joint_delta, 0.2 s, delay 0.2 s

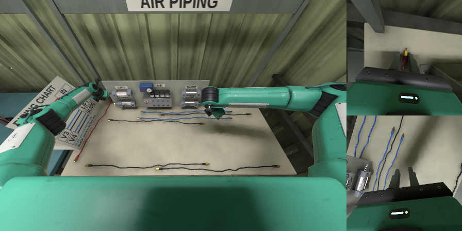R joints 83 42 -101 118 -122 101 -42, 529 -241 166, 24 -43 -87, -87 -49 1, 24. L joints 63 39 -76 35 97 -43 -20, 811 508 18, 49 -15 -86, -12 -99 11, 24. Torso joints 767. Base. Head 0 53. Camera 131 1 689, 60 0 -80, 0 -100 0

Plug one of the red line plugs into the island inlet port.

L501499500499500498500476 B500500500
